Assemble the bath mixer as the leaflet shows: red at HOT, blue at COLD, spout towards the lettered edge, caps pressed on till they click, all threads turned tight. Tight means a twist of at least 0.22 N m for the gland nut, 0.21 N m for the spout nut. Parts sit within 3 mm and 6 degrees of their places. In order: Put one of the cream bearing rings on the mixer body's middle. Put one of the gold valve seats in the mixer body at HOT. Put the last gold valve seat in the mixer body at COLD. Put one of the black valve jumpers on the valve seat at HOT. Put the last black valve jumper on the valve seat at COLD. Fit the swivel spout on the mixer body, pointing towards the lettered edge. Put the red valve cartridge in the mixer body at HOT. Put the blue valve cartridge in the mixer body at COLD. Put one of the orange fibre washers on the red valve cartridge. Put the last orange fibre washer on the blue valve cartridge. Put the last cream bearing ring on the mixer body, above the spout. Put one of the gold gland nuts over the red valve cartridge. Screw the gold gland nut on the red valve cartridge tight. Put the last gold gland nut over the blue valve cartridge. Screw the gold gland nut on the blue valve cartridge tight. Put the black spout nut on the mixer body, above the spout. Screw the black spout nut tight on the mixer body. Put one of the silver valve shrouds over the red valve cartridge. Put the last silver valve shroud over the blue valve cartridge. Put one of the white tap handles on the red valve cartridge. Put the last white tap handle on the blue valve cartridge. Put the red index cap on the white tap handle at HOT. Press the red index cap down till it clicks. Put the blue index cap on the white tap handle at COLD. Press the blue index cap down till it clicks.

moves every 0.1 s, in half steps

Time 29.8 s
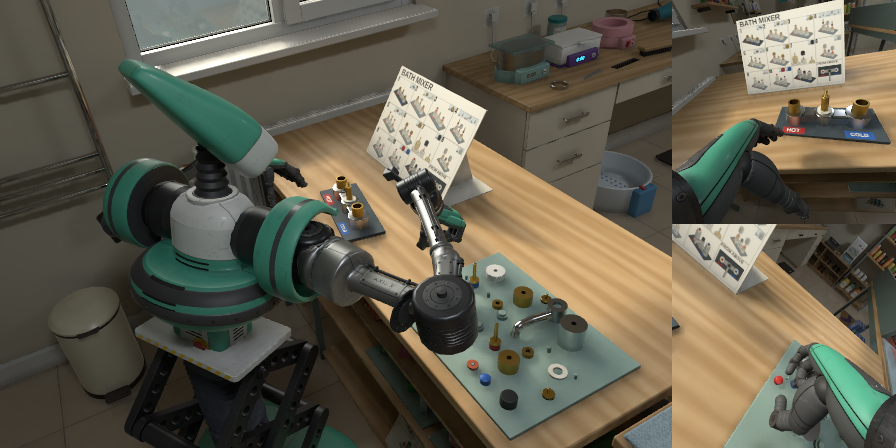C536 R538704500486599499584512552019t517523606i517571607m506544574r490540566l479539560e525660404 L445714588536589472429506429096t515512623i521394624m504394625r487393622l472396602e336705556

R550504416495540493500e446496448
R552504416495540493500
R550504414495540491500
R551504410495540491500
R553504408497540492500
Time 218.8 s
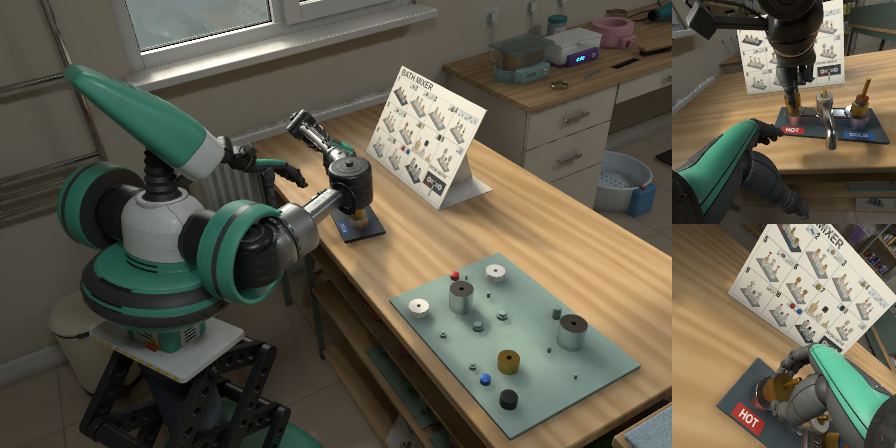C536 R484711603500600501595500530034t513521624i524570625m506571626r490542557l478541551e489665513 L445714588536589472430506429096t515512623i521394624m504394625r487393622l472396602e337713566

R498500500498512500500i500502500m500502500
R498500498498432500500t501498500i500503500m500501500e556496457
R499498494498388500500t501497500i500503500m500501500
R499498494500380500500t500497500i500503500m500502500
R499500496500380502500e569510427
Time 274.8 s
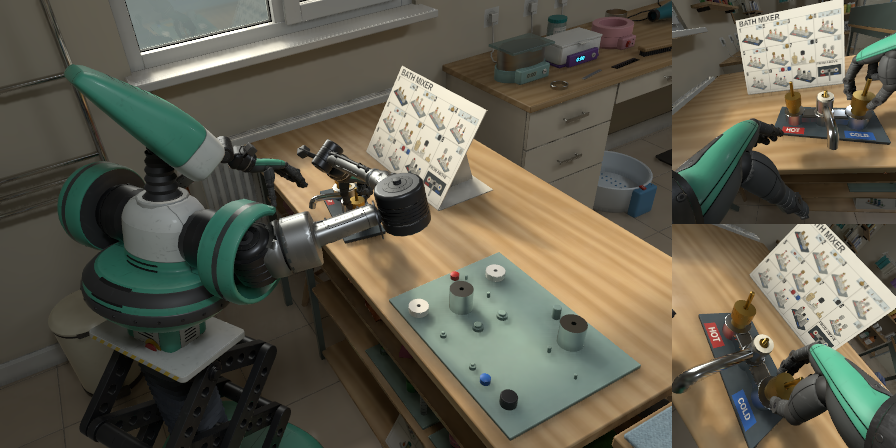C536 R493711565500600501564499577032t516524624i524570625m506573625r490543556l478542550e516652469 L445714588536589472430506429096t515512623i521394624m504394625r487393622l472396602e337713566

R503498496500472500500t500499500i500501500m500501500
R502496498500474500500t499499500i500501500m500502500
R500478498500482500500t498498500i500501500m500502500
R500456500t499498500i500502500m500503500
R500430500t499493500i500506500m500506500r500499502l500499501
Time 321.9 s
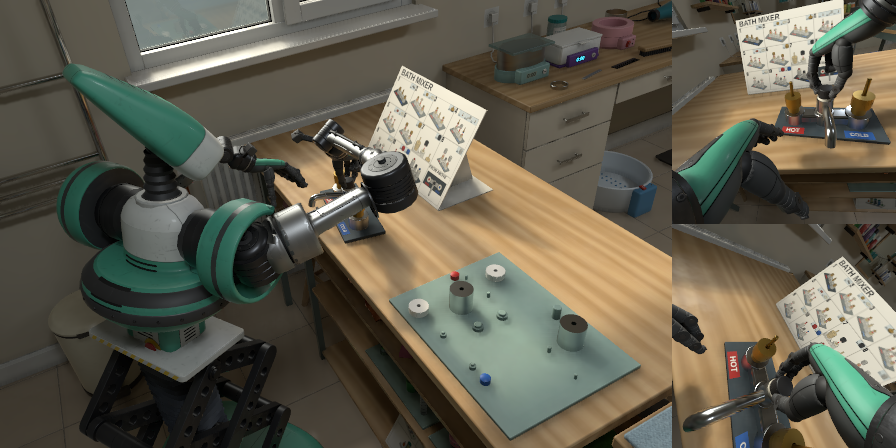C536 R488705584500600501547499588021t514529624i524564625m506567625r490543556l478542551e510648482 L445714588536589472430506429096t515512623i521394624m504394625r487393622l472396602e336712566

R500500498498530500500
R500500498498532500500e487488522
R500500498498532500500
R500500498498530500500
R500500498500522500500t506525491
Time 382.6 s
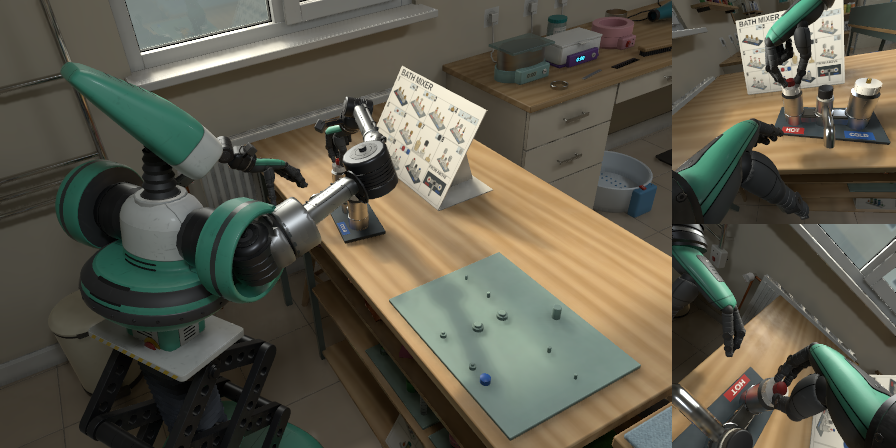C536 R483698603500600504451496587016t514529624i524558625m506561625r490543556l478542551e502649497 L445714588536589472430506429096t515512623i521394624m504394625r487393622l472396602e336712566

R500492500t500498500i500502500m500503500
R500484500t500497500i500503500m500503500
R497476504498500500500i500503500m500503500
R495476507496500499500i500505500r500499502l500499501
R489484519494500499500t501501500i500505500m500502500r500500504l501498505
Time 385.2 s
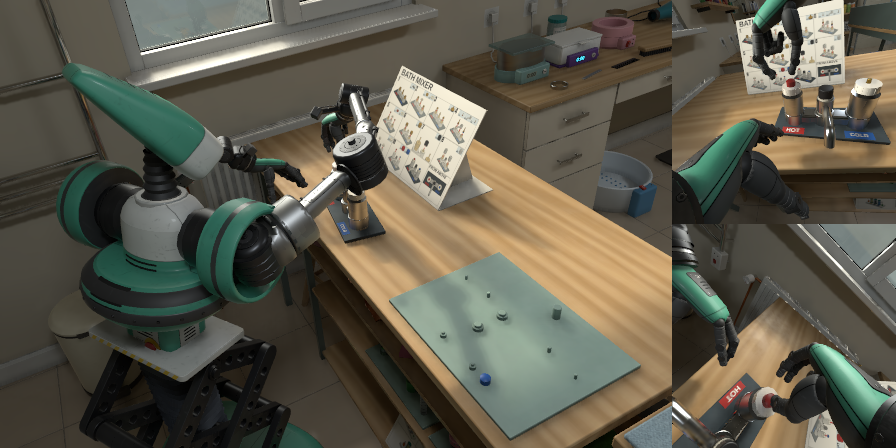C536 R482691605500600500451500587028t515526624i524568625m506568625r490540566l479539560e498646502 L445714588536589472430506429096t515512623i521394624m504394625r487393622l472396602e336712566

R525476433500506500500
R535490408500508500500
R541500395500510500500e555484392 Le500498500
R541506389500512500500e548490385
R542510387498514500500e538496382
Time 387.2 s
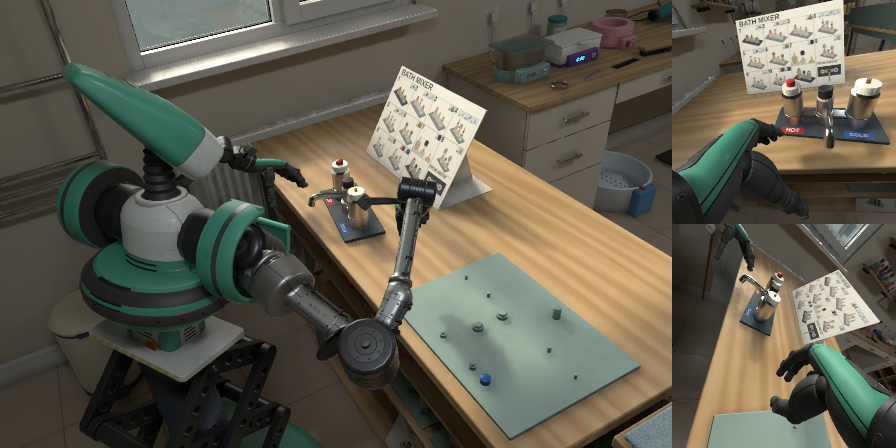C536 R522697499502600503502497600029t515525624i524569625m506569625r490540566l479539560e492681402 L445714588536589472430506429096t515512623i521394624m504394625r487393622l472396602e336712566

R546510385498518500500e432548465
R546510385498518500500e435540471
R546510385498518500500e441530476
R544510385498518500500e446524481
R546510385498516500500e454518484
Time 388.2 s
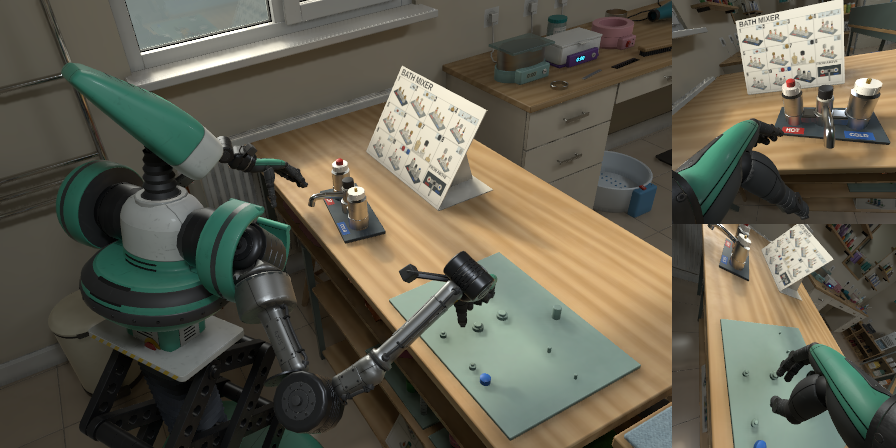C536 R543703443503600503529496596029t515525624i524569625m506569625r490540566l479539560e468694393 L445714588536589472430506429096t515512623i521394624m504394625r487393622l472396602e336712566

R540540398500512500500e488502496
R531554419498510500500e486508498
R519560450498506500500e486514502
R507558475498504500500
R503548492
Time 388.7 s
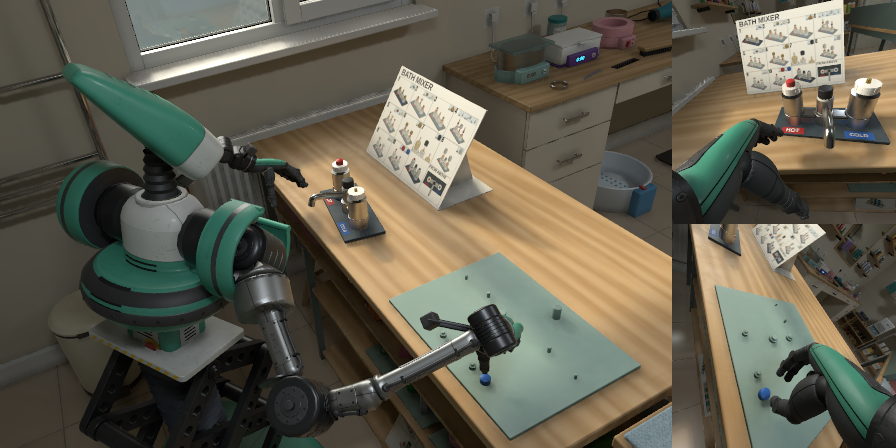C536 R549716426502600504536496593029t515525624i524569625m506569625r490540566l479539560e465696393 L445714588536589472430506429096t515512623i521394624m504394625r487393622l472396602e336712566

R500532498
R500516500
hold
hold
hold
R497506504
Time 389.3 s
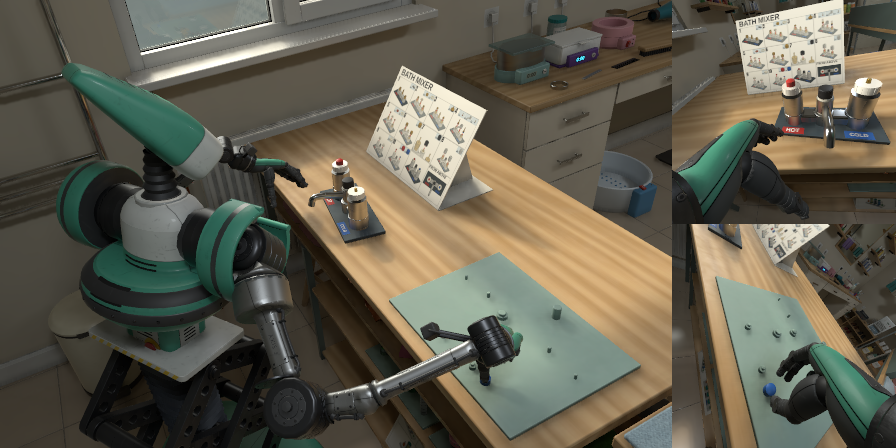C536 R549720426503600503536496593029t515525624i524569625m506569625r490540566l479539560e464697393 L445714588536589472430506429096t515512623i521394624m504394625r487393622l472396602e336712566

R497516506
R497526504
R498530500t500503500i500498500m500497500
R498528500t500505500i500496500m500495500
R500518500i500496500m500495500
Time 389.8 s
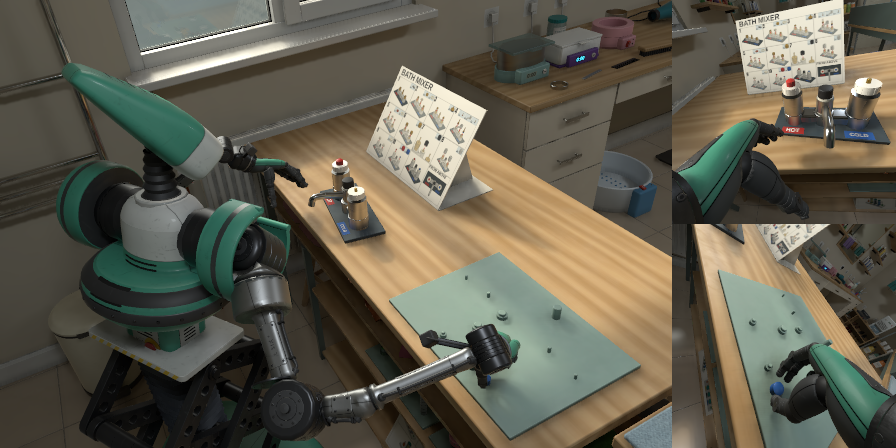C536 R549726427502600503536496593024t515527624i524567625m506567625r490540566l479539560e462699393 L445714588536589472430506429096t515512623i521394624m504394625r487393622l472396602e336712566

R500508500500502498500t500504500i500496500m500495500
R500502500t500504500i500495500m500495500
Rm500495500
Rt499499500i500495500m501500500
Ri500495500
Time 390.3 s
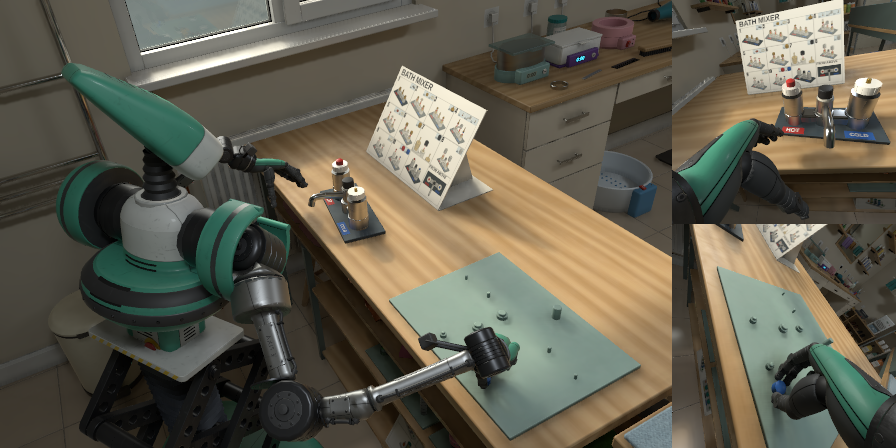C536 R549727427503600503537496593016t515530625i524561625m506562626r490540566l479539560e461699393 L445714588536589472430506429096t515512623i521394624m504394625r487393622l472396602e336712566

Rt500503499i499500500m500498499
Rt501509498i499499499m499495498r500500499l500500499
Rt502512497i499499499m499494498r500500497l500500497
Ri500496498l501500497
R500492500t501511497i499495498m500494498r500500497
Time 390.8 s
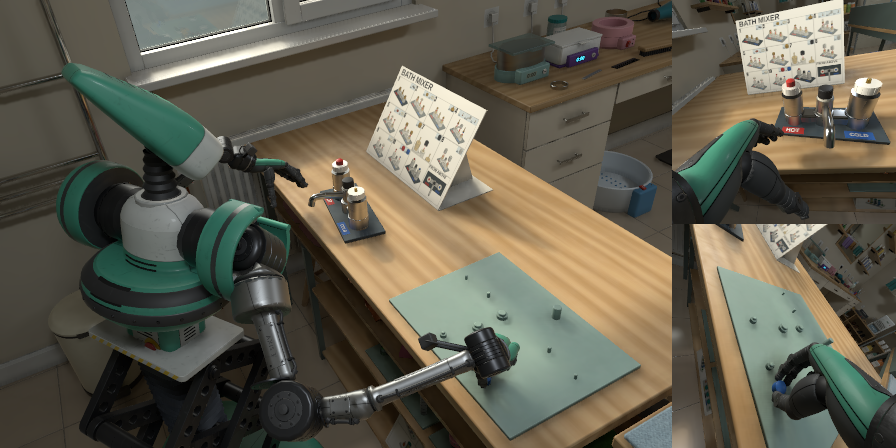C536 R549727427503600503537496593014t516532624i524561625m506561625r490540564l479539557e461699393 L445714588536589472430506429096t515512623i521394624m504394625r487393622l472396602e336712566

R500478500t500510497r500500497l501501498
R497464510500498500500l500500498e508494499
R491456525t500511497r500500497l500500498e508494499
R481454550500498500500r500500497l500500498e504498501
R470458575500498502500e502500500
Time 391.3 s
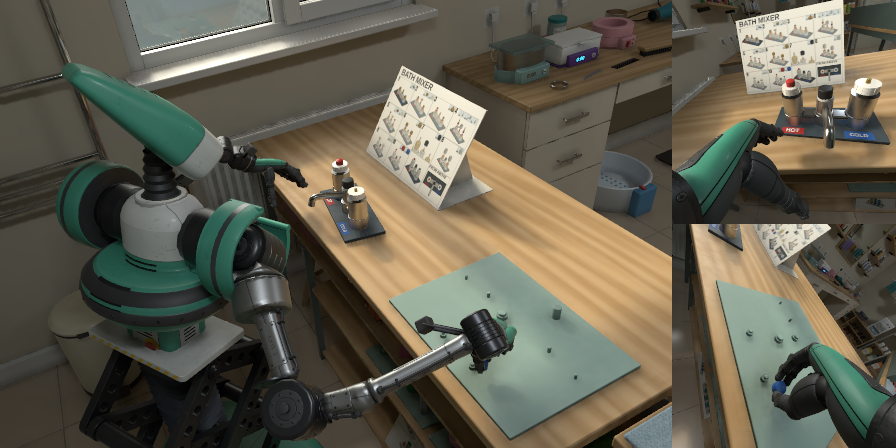C536 R547719431503600503536496593014t516532624i523560625m506561625r490540560l479540554e462698393 L445714588536589472430506429096t515512623i521394624m504394625r487393622l472396602e336712566

R461462594500496500500r500501497l500501498e504502503
R457468605500494500500e508502503
R455470609502494500500t500511497m500493497l500501498e514498504
R455472611502494502500t500513497i499495499r499501499e524496505
R455472611502494500500t500514496i499494499m500492497l500501499e531492506
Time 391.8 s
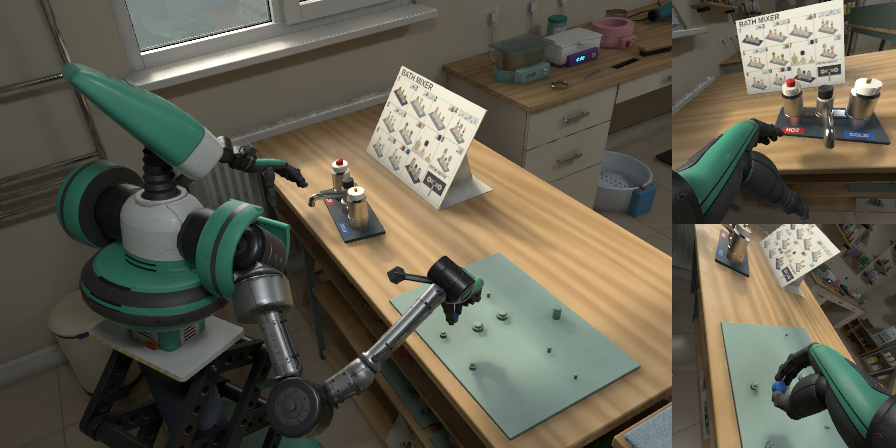C536 R537711457503600503532497595014t516532624i523560625m506561625r490541557l478541552e465698394 L445714588536589472430506429096t515512623i521394624m504394625r487393622l472396602e336712566

R455474611502494500500r500501499e537488507
R455474611502492500500i499494498r500502499e547482510
R455472611502492500500e558476516
R455472611502492500500e567474523
R455472611502494500500
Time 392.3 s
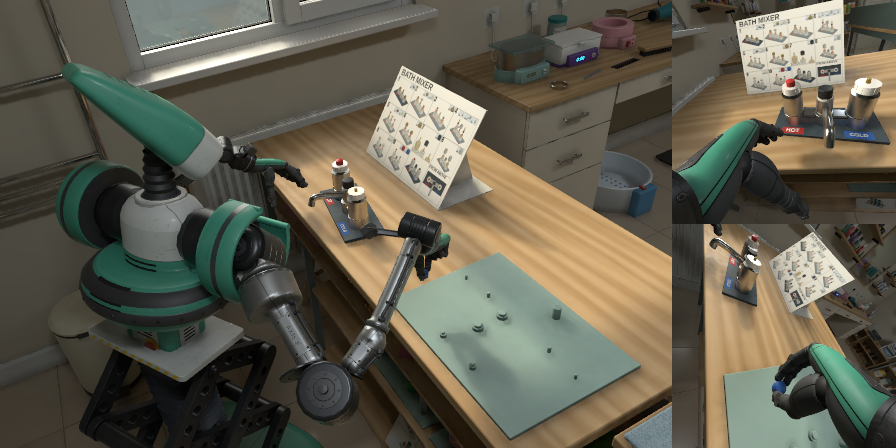C536 R526704484503600503526497596013t515532624i523560625m507561626r490543556l478542551e478693397 L445714588536589472430506429096t515512623i521394624m504394625r487393622l472396602e336712566

R455472611502492500500
R455472609502492500500
R455472609502492500500e584440554
R457472609502494500500
R457472611502494500500
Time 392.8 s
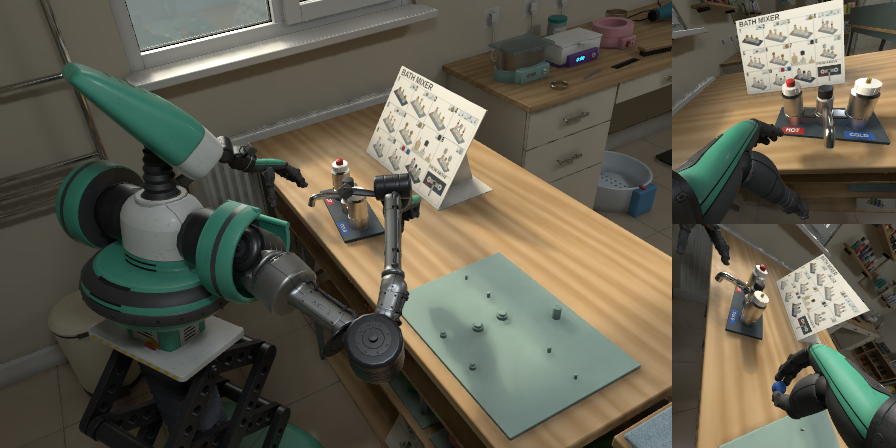C536 R515697512503600503520497598013t515532624i523560625m507561626r490543556l478542551e499678408 L445714588536589472430506429096t515512623i521394624m504394625r487393622l472396602e336712566

R457472611502494500500
R455472611502492500500
R457472609502494500500
R457472611502494500500
R457472611502494500500e522410608
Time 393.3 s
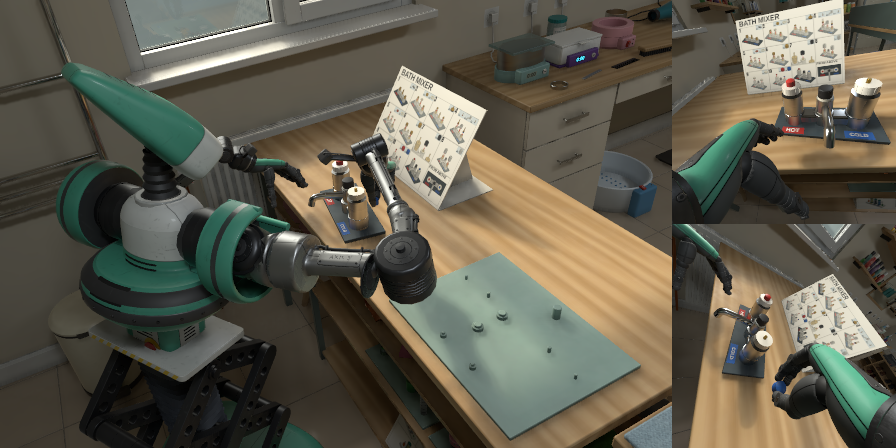C536 R504690540502600503515497599013t515532624i523560625m507561626r490543556l478542551e513654431 L445714588536589472430506429096t515512623i521394624m504394625r487393622l472396602e336712566

R459476609
R462482604502496500500
R466496586
R475514563
R489526537
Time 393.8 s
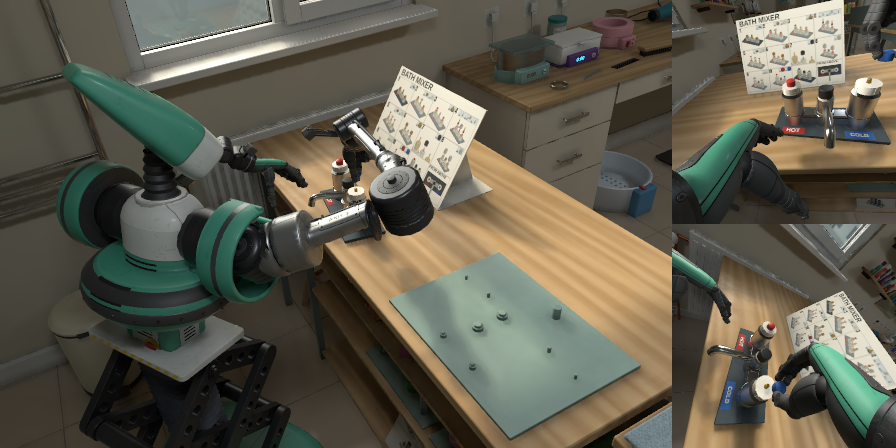C536 R494688563502600503512497599013t515532624i523560625m507561626r490543556l478542551e514640455 L445714589536589472430506429096t515512623i521394624m504394625r487393622l472396602e336712566

R498530516
R500524502
Rm499491496
R500502500
hold
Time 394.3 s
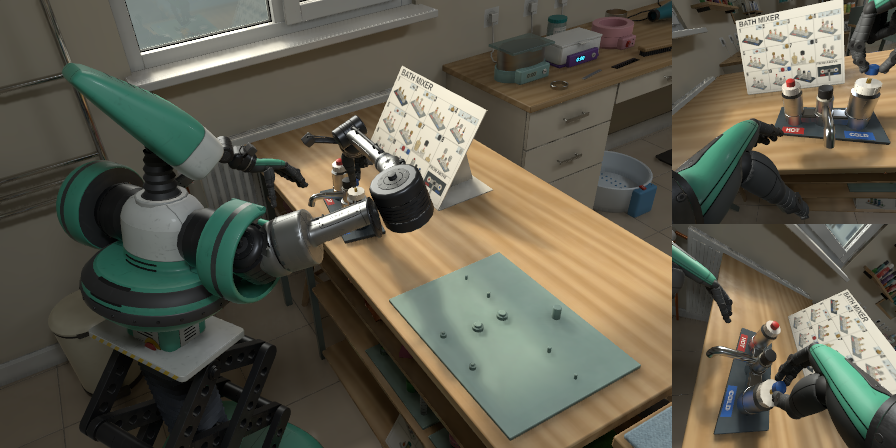C536 R494693565502600504512496599013t515532624i523560625m506561625r490543556l478542551e514641457 L445714588536589472430506429096t515512623i521394624m504394625r487393622l472396602e336712566

hold
R500502498
R500504498
R500510498
R500516500
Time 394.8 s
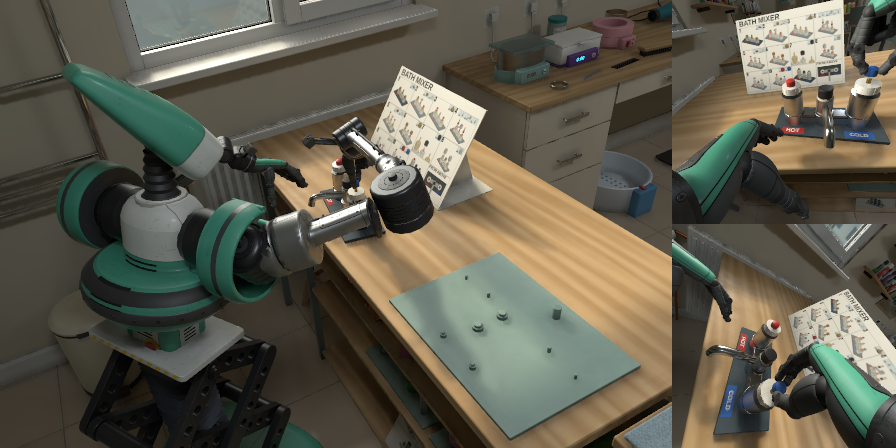C536 R494694565502600504512496599013t515532624i523560625m506561625r490543556l478542551e514642457 L445714588536589472430506429096t515512623i521394624m504394625r487393622l472396602e336712566

R500520500500498500500
R500518500
hold
R500508498
hold
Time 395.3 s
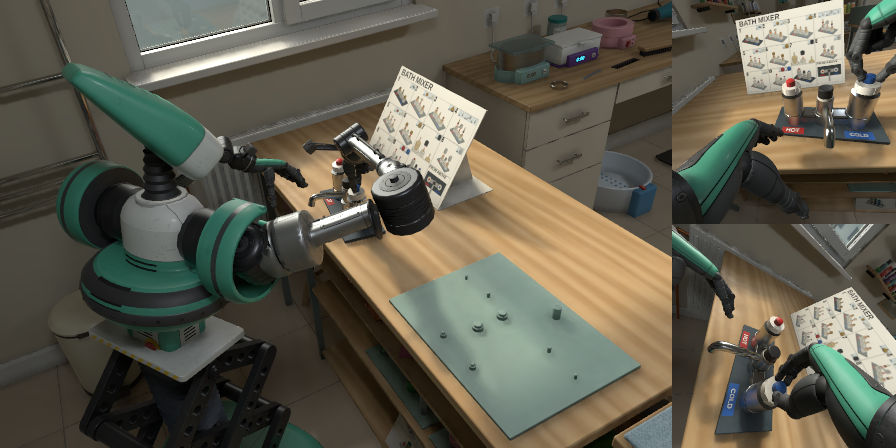C536 R494698565502600504511496599013t515532624i523560625m506561625r490543556l478542551e515643457 L445714588536589472430506429096t515512623i521394624m504394625r487393622l472396602e336712566

hold
hold
R500498500500502500500t500507498i500498499m500496498e498492502
Rt500499500i500499500m500499500
Ri500501500m500501500
Rt500499500i500502500m500502500
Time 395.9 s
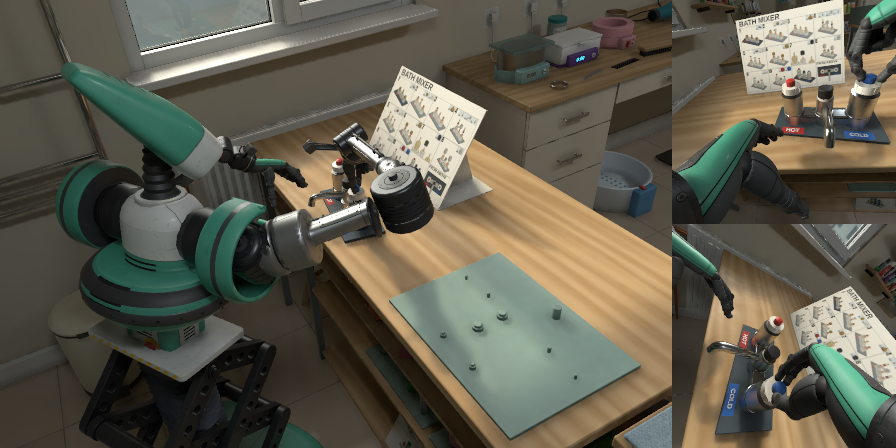C536 R494697565502600504512496599016t515530625i524561625m506562626r490543556l478542551e514642457 L445714588536589472430506429096t515512623i521394624m504394625r487393622l472396602e336712566

R500492500t500499500i500503500m500503500
R500484500500498500500t500498500i500503500m500503500
R499478504498498500500t500497500i500503500m500503500
R501480510496500501500i500503500r500500503l500500502
R503486523495500503500r500498506l501498505
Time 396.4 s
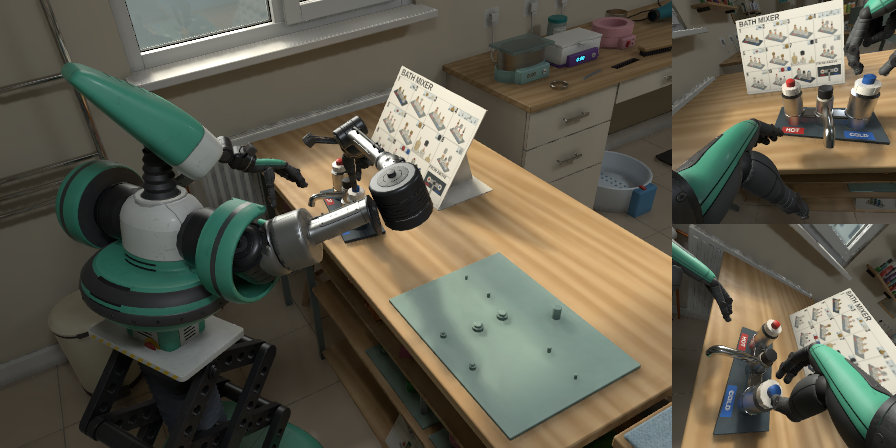C536 R494694566501600502511498599023t515527625i524565625m506566625r490543557l478542552e514641458 L445714588536589472430506429096t515512623i521394624m504394625r487393622l472396602e336712566

R504496531495500503500r500499504l500499503
R503504523r500498505l501498505
R501508508r500499504
R500510500500500500500r500498503
R500510498r500500502l500500502
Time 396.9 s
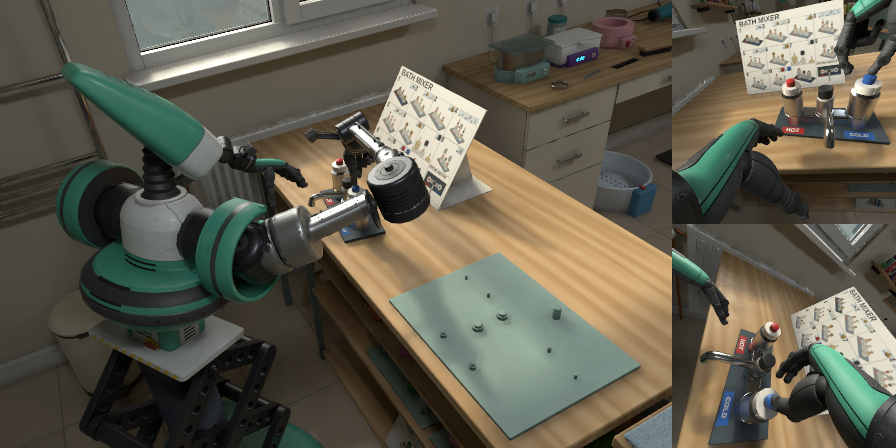C536 R494695570500600500511500599024t515527625i524566625m506566625r490540564l479539558e513640463 L445714588536589472430506429096t515512623i521394624m504394625r487393622l472396602e336712566

R500514500r500500502
R500516500t500501500
hold
hold
R502508500
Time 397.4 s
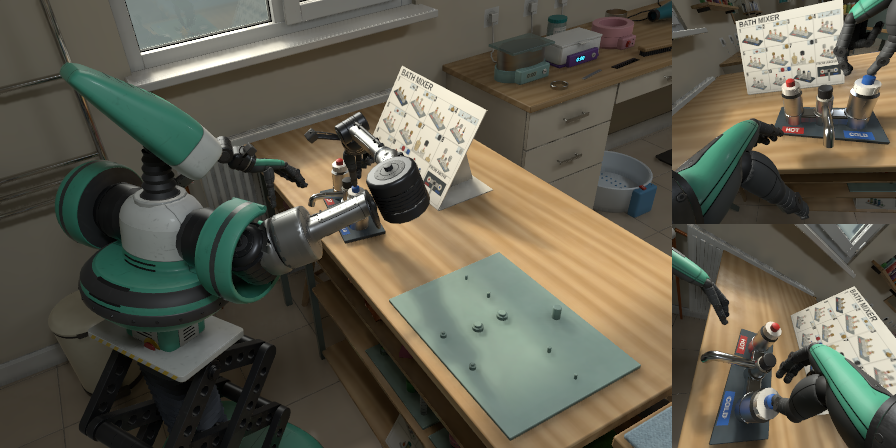C536 R494695570500600500511500599023t514527624i524566625m506566625r490540566l478539559e513640463 L445714588536589472430506429096t515512623i521394624m504394625r487393622l472396602e336712566

R502500500
R502492500
R500486500e497488494
R498486498e496490497
hold
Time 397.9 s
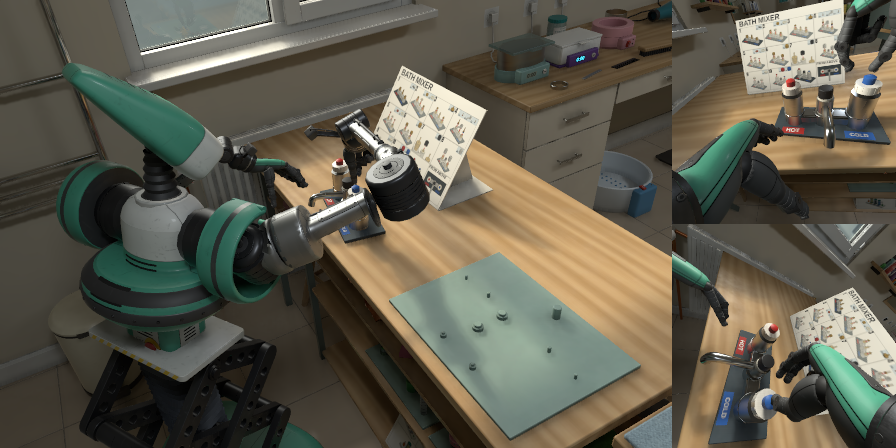C536 R494693569500600500511500599023t515528624i524566625m506566625r490540566l478539559e513639463 L445714588536589472430506429096t515512623i521394624m504394625r487393622l472396602e336712566

R500498500
hold
hold
R500480498t500494500i500506500m500505500 L496498499
R501458496t500489500i500511500m500511500 L492494497
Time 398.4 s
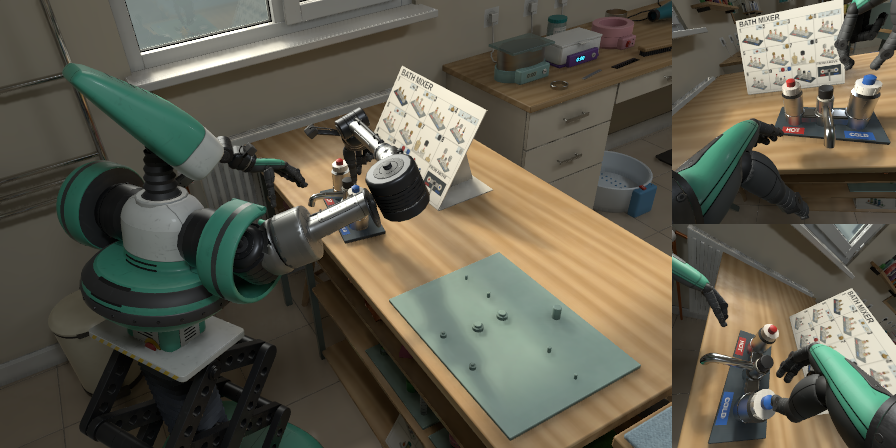C536 R495691569500600500511500599029t515525625i524569625m506569625r490540566l478539559e513639463 L445714588536589472430506429096t515512623i521394624m504394625r487393622l472396602e336712566

R504438484t500484500i500516500m500515500 L486488496
R507434467t500486500i500513500m500513500 L483486494
R515440437 L476482495
R520454414t500496500e505514420 L475478495
R521472406e504526412 L473476492
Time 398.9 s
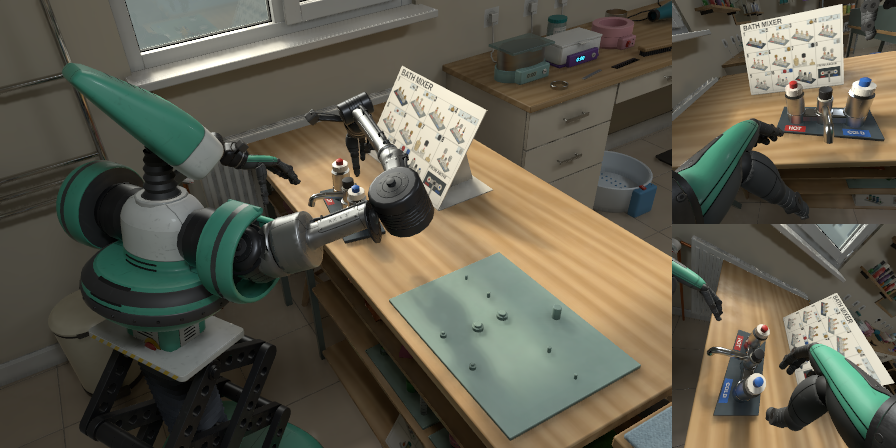C536 R498677556500600501511499599060t515509625i524584625m506584626r490540566l478539559e514639452 L440710587536589472430506429096t515512623i521394624m504394625r487393622l472396602e333711566

R518484414e501532419 L473476492
R514496429 L475482495
R512496445 L478482495
R510496459 L484488498
R506498469 L490492497
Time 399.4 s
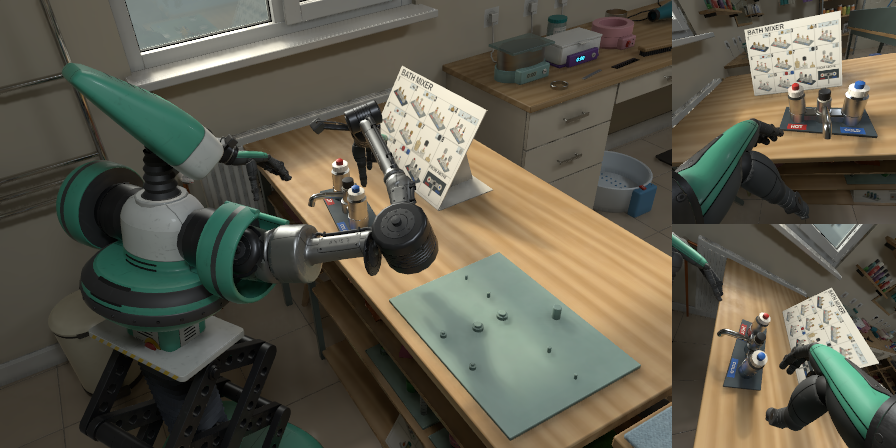C536 R501675541500600500511500599060t515509625i524584625m506584625r490540566l478539559e513647436 L434706586536589472430506429096t515512623i521394624m504394625r487393622l472396602e328709566

R504498482 L494496499
hold
R500500500
L500500500
hold
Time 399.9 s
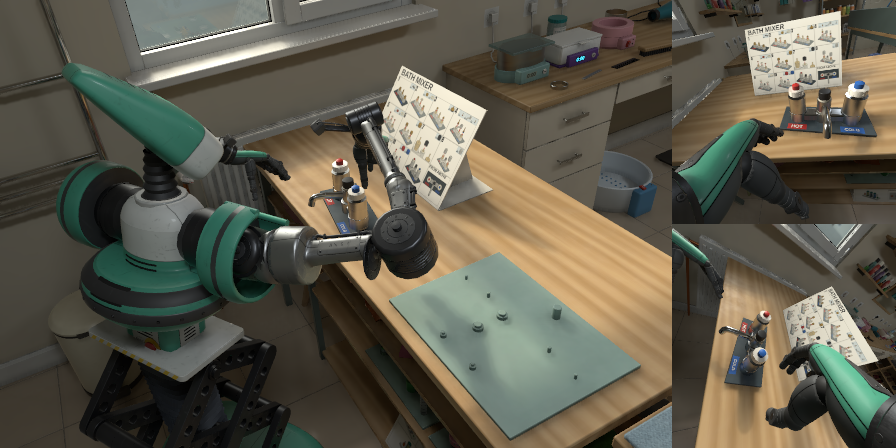C536 R501675539500600500511500599060t515509625i524584625m506584625r490540566l478539559e513649434 L434705586536589472430506429096t515512623i521394624m504394625r487393622l472396602e327709566

hold
hold
hold
hold
hold
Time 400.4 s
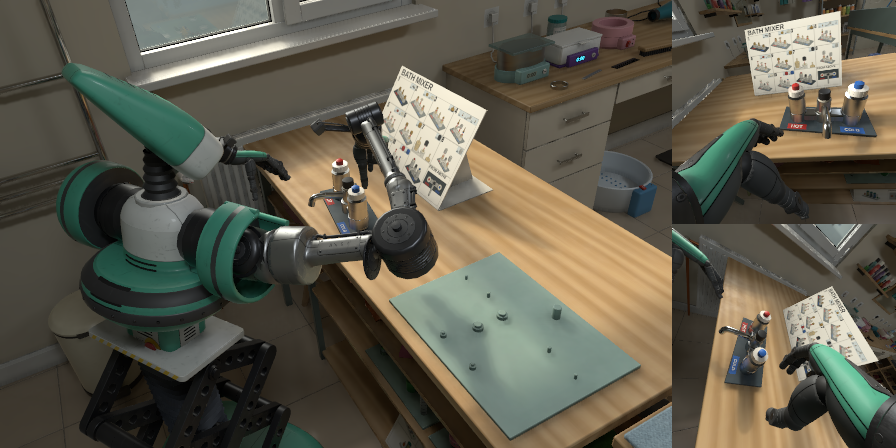C536 R501675539500600500511500599060t515509625i524584625m506584625r490540566l478539559e513648434 L434705586536589472429506429096t515512623i521394624m504394625r487393622l472396602e328709566

hold
hold
hold
hold
hold
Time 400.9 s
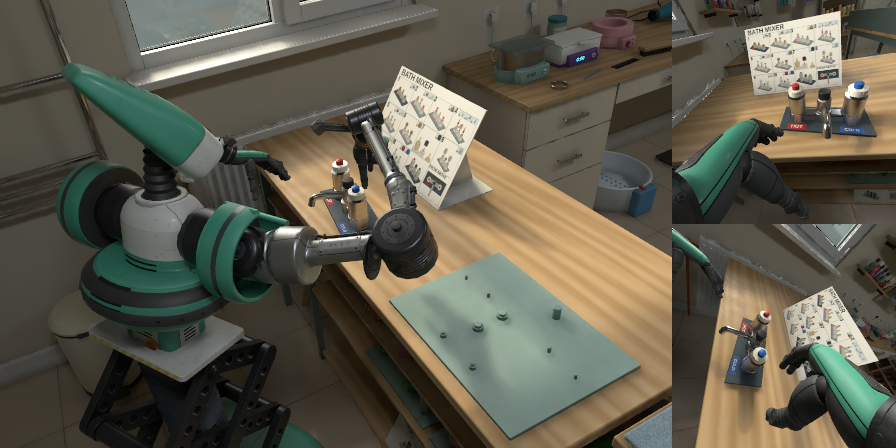C536 R501675539500600500511500599060t515509625i524584625m506584625r490540566l478539559e513648434 L434705586536589472430506429096t515512623i521394624m504394625r487393622l472396602e328709566

done
